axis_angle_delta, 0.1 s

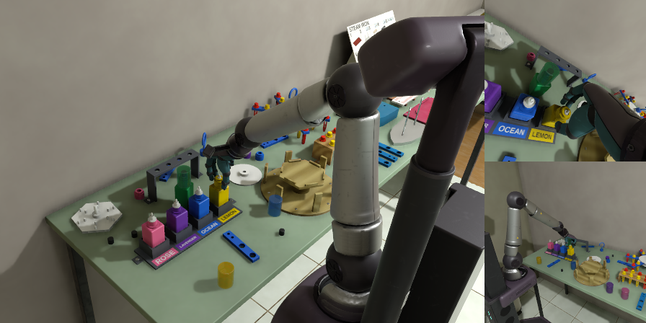R 531 -88 109, -1 0 -100, 97 -24 -1, 37, tips 15 21 125, 23 73 126, 7 73 125, -10 41 66, -21 39 59. Base. Camera -188 667 880, 53 -63 -56, -74 -67 5

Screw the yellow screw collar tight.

position: 0.1 -0.1 0.0; rotation: 0.02 -0.01 1.00 18.0; gripper: 3.7; thumb: 0.0 0.0 0.0; index: 0.0 0.0 0.0; middle: 0.0 0.0 0.0; ring: 0.0 0.0 0.0; little: -0.1 0.0 -0.1
base: 0.0 0.0 0.0
